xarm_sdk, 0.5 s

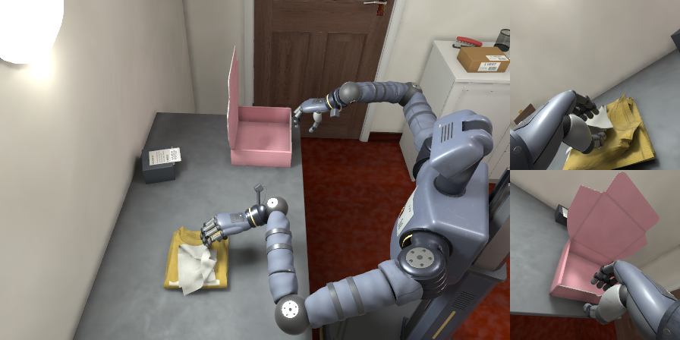R 524 -287 965, 17 0 -99, 99 1 17, 39, tips 15 20 124, 21 74 125, 4 74 125, -13 75 122, -28 76 109. L 647 234 872, 44 31 -84, -69 -49 -54, 36, tips 15 -22 124, 21 -73 125, 4 -73 125, -13 -74 122, -28 -76 109. Base. Camera 255 853 1879, 27 -66 -70, -92 -39 1
right.set_servo_cartesian([524.3, -287.3, 964.8, 170.1, -0.1, 90.5])
right.set_gripper_position(348)
right.move_thumb(14.6, 19.6, 124.3)
right.move_index(21.2, 73.9, 125.1)
right.move_middle(3.6, 74.0, 125.3)
right.move_ring(-12.6, 74.8, 121.5)
right.move_little(-28.0, 76.3, 109.4)
left.set_servo_cartesian([646.5, 233.6, 871.6, -147.6, -0.1, -54.9])
left.set_gripper_position(320)
left.move_thumb(15.0, -21.9, 123.8)
left.move_index(21.0, -73.1, 125.1)
left.move_middle(3.9, -73.0, 125.1)
left.move_ring(-12.6, -74.2, 121.9)
left.move_little(-27.9, -76.0, 109.1)
base.move(0.0, 0.0, 0.0)

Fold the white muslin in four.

right.set_servo_cartesian([524.3, -287.2, 965.1, 170.1, -0.1, 90.5])
right.set_gripper_position(347)
right.move_thumb(14.7, 19.6, 124.4)
right.move_index(21.1, 73.0, 125.1)
right.move_middle(3.7, 73.2, 125.3)
right.move_ring(-12.6, 74.7, 121.5)
right.move_little(-28.0, 76.5, 109.4)
left.set_servo_cartesian([660.4, 246.2, 852.0, -148.6, -0.4, -56.8])
left.set_gripper_position(293)
left.move_thumb(14.9, -25.6, 123.8)
left.move_index(21.0, -70.5, 125.4)
left.move_middle(3.9, -71.8, 125.1)
left.move_ring(-12.6, -73.2, 121.9)
left.move_little(-27.9, -75.0, 109.1)
